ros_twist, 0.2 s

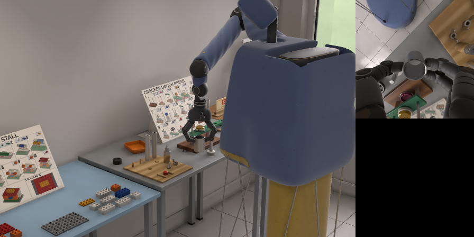R 503 -47 840, 0 0 -100, 62 79 0, 43, tips 0 -35 160, 15 31 160, -15 30 160. Base. Camera -1340 1729 1815, 71 -63 -32, -66 -75 0

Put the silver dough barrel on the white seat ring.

twist: {linear: {x: 0.055, y: -0.183, z: 0.149}, angular: {x: -0.01, y: 0.00, z: -0.18}}
gripper: {position: 0.028}
thumb: {thumb_x: 0.000, thumb_y: 0.000, thumb_z: 0.000}
index: {index_x: 0.000, index_y: 0.000, index_z: 0.000}
middle: {middle_x: 0.000, middle_y: 0.000, middle_z: 0.000}
cmd_vel: {linear: {x: 0.000, y: 0.000}, angular: {z: 0.00}}
